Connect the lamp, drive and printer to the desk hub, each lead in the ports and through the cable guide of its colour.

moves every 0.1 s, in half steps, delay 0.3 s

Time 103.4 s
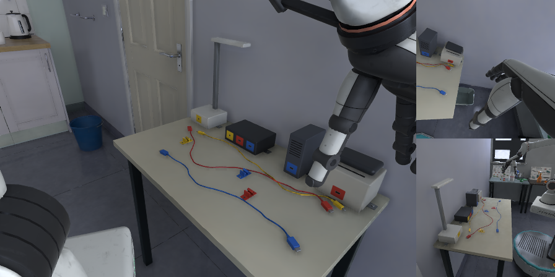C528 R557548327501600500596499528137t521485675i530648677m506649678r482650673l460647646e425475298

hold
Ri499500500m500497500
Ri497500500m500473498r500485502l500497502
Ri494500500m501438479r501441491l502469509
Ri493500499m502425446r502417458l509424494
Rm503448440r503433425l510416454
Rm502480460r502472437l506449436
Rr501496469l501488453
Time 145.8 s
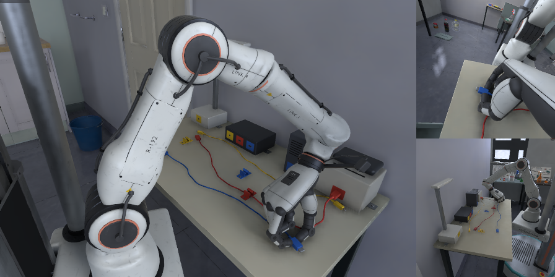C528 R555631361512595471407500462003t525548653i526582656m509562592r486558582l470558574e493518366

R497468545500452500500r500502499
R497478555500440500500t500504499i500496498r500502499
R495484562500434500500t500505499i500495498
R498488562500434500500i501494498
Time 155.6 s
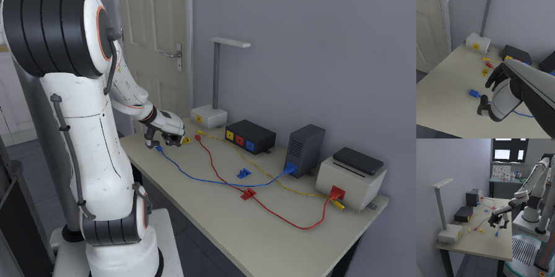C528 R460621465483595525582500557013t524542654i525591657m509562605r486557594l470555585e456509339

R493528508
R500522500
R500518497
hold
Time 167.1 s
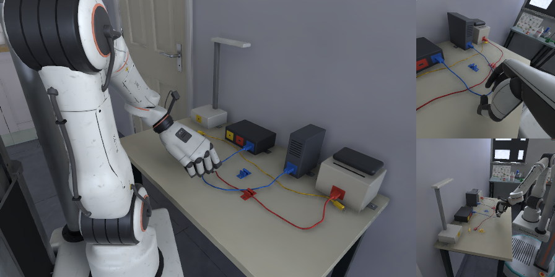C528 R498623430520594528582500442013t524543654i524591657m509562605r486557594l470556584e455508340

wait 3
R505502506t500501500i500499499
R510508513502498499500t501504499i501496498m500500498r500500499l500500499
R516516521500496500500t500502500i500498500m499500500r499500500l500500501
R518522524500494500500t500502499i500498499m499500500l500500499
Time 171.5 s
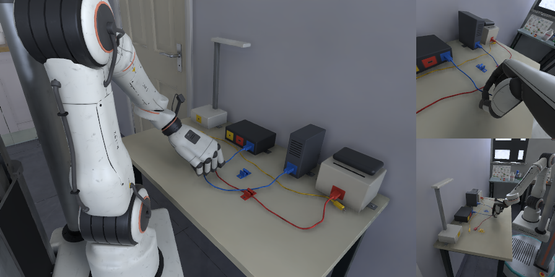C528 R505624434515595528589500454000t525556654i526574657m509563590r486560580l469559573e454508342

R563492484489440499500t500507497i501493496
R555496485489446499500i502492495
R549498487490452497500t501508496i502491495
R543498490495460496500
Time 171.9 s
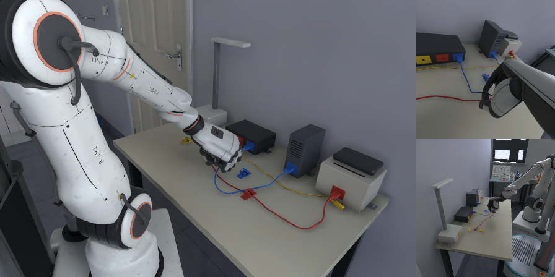C528 R517622431501597522600500497000t525556655i526574657m509564589r486561580l469560572e445511331

R537498492495466496500
R532498493495470496500
R529500492496474498500
R527502492498476497500
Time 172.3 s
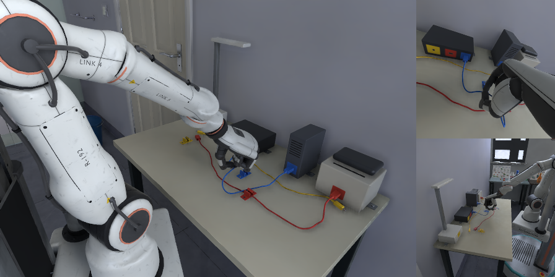C528 R526622429495599515596500529000t525556655i527574657m509564589r486561580l469560572e441510335

R525502493498478497500
R524502492496478498500
R522500493496478498500
R523502494498476497500
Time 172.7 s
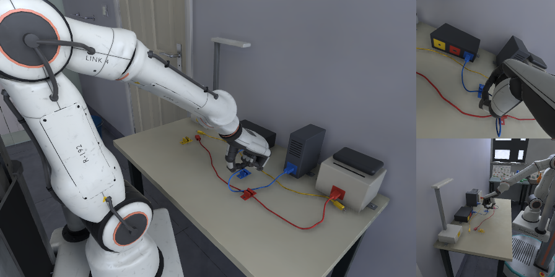C528 R532622427494599511589500546000t525556655i527574657m509564589r486561580l469560572e442509340

R523502494496476495500
R521504494498480497500
R515500496499486498500
R508500497499492498500
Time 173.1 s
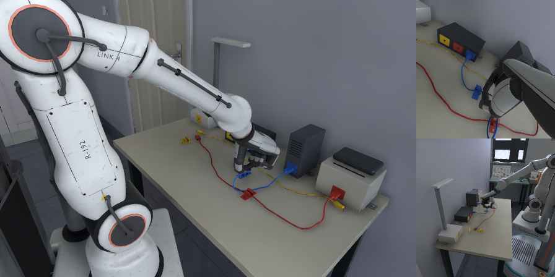C528 R537623426495600506579500561000t525556655i527574657m509564589r486561580l469560572e445509344

hold
Rt500507497i501493496m500500499
Rt500505498i501495497
Rt500504498i501496497m500500501
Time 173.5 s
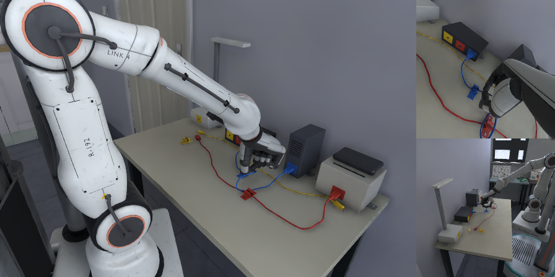C528 R539623425495600505575500567000t525556655i527574657m509564589r486561580l469560572e447508346

Rr500500501l501499501
hold
Rm500499501
R499500498
R499506498496500498500m500500501l500500501
R499512496494500495500
R499518496490500490500
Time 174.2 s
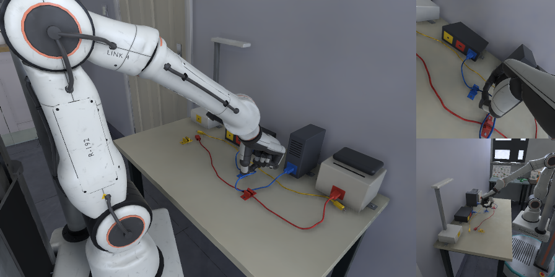C528 R539623425496600505575500566000t525556654i527574657m509563591r486560581l469559573e447508346

R498522497486500488500
R497522500486500488500i500495497
R500518500487500487500l501500500
R500514500490500490500t500505498i501494497m500500499l501500499
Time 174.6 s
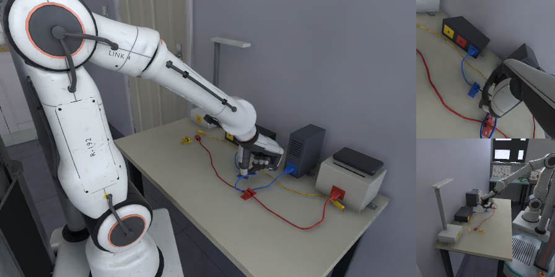C528 R539626425500600499575500566000t525556654i527574657m509563591r486561581l469559574e447508346

R500510500494500492500t500504498i501495497
R500506500496500495500t500505498i501494497r499500499
Rt500506498m500500499r499501499
Rt500507497i501493497l500501499
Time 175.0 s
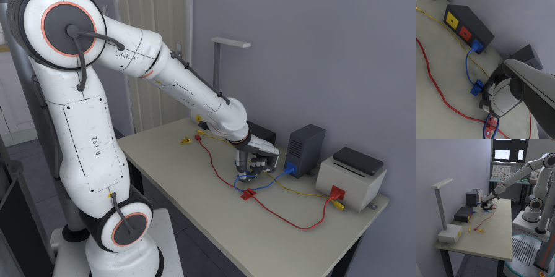C528 R539630425509599490575500566000t525556654i527574656m509564591r486560581l469559573e450508347

Rt500508497r500501499
Rt501509497i502492496
hold
hold
Rt500507497i501494496m500500501r500500501l501499501
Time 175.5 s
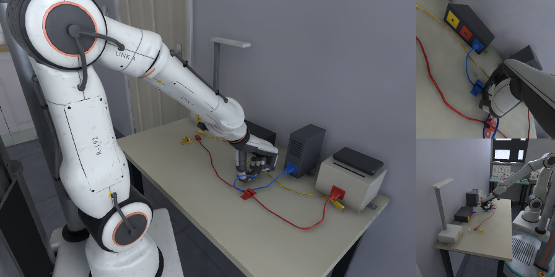C528 R539630425510599490575500566000t525556654i527574657m509563590r486561580l469560572e450508347

Rt499500498i499502498m500499506r500500504l502497503
Rt499493500i498510500m500499508r500495508l501498506
Rt499490501i498513501m500497512r500498506l501498507
Rt499491501i497514502m499500508
Rt500493501i498511502m499500507r500500503l500500502
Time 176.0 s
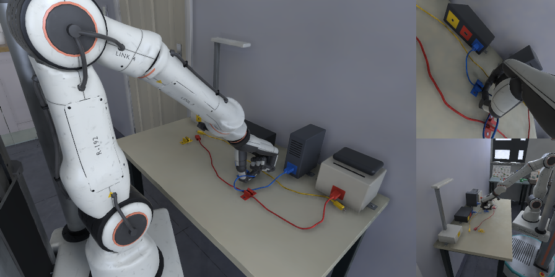C528 R539630425510599490575500566000t525556654i527574656m509563592r486561581l469558574e450508347

Ri498508502m500501503l500500502
Rt500497501r500500503l500500502
R499496496i499505503r500500503l500500502
R497484492t500502501i499504502r500499504l501499503
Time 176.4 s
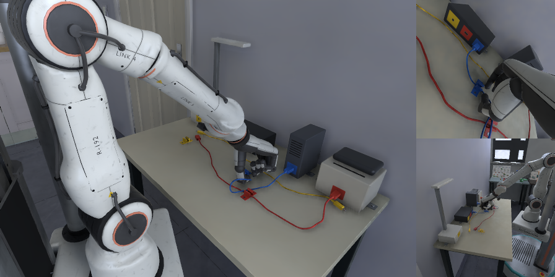C528 R539630425510599490575500566007t524546654i525587655m509562604r486558588l469556580e450508347

R486470501502502503500t500506499i500498500m500500499r500499501l501499501
R472458519506504505500t501509497i501493497m500500495r500500497l501500497
R454460548511508511500t501509496i502491496r500500496l501501496
R438476576518512516500t500496500i500500501m499500502r500500502l500500502
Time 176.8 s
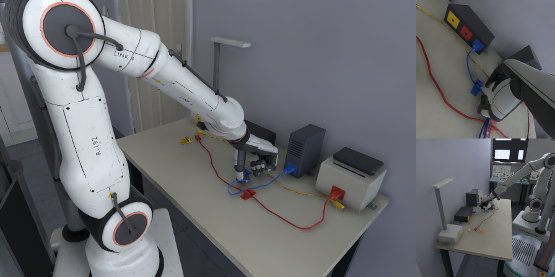C528 R539629424509599490575500566012t524544655i524592657m509562605r486558592l469556583e449508346

R425488596524516517500t500497501i500500501m500500503r500500502l500500503
R422496601525516519500t499494503i499502502m500500503r500500503
R420500603528516519500m500500502l501500501
R424504597526516518500t500498501
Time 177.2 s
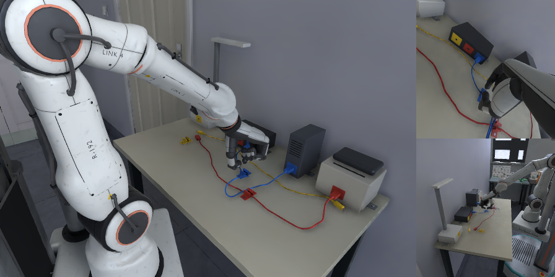C528 R529622435502600498579500562000t525552652i526585655m509562602r486557590l470556581e447509342

R429506588525514516500
R441506577523512513500
R454506558519508511500
R468504537512506509500
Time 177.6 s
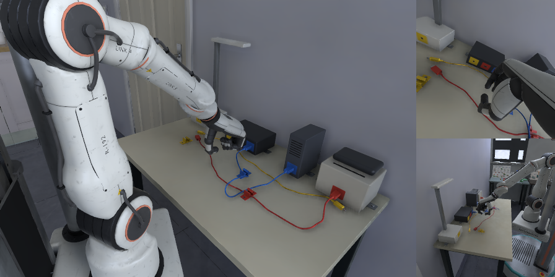C528 R510621460490598518586499550007t524546655i525588657m509561605r486557593l470556584e453508347

R485500519508504507500
R495500506504500502500
hold
hold
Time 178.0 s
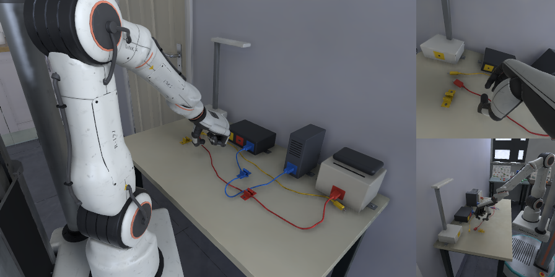C528 R501622472485595529589500545007t525546655i525588657m509561605r486557593l470556584e455508352

hold
hold
R496502505
R493506513
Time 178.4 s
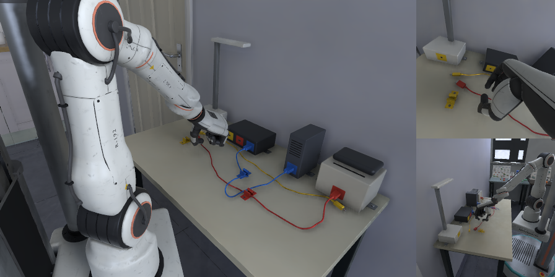C528 R501623472485594530589500545007t525546655i525588657m509561605r486557593l470556584e455508352

R487514525
R485522532500498500500
R487528523
R495526509
